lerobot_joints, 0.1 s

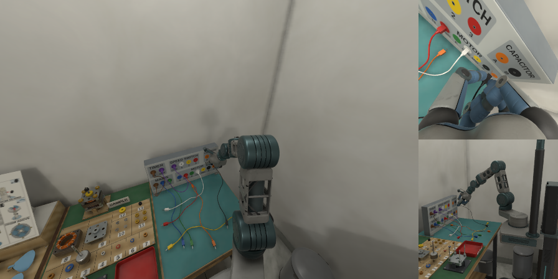R joints 39 -19 10 121 -15 11 74, 661 -184 168, 64 4 -77, 6 -100 0, 6, tips 0 -17 158, -23 0 94, 0 8 156, 17 0 122. Torso joints 587. Base. Camera 22 126 761, 79 -35 -51, -41 -91 0
{"j1.pos": 38.7, "j2.pos": -18.7, "j3.pos": 9.9, "j4.pos": 121.2, "j5.pos": -15.0, "j6.pos": 11.4, "j7.pos": 74.5, "grip.pos": 4, "thumb_x.pos": 0.0, "thumb_y.pos": -17.2, "thumb_z.pos": 158.1, "index_x.pos": -22.8, "index_y.pos": 0.0, "index_z.pos": 93.8, "middle_x.pos": 0.0, "middle_y.pos": 8.3, "middle_z.pos": 156.3, "ring_x.pos": 17.2, "ring_y.pos": 0.0, "ring_z.pos": 122.1, "t1.pos": 587.0, "forward.pos": 0.0, "left.pos": 0.0, "turn_left.pos": 0.0}

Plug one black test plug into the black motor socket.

{"j1.pos": 40.9, "j2.pos": -18.8, "j3.pos": 16.5, "j4.pos": 126.1, "j5.pos": -18.1, "j6.pos": -2.3, "j7.pos": 68.8, "grip.pos": 0, "thumb_x.pos": 0.0, "thumb_y.pos": -7.6, "thumb_z.pos": 153.6, "index_x.pos": -23.7, "index_y.pos": 0.0, "index_z.pos": 98.5, "middle_x.pos": 0.0, "middle_y.pos": -4.8, "middle_z.pos": 148.6, "ring_x.pos": 24.2, "ring_y.pos": 0.0, "ring_z.pos": 108.2, "t1.pos": 587.1, "forward.pos": 0.2, "left.pos": 0.0, "turn_left.pos": 0.0}
